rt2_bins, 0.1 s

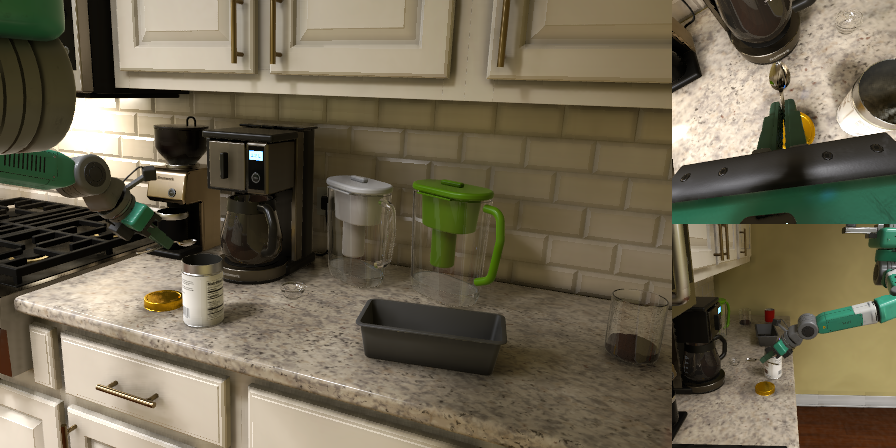R 557 312 138, 71 -17 -68, -26 -96 -3, 5. Camera -300 -469 454, 88 41 -24, 42 -91 3

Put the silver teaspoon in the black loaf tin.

0 133 110 134 129 129 119 255
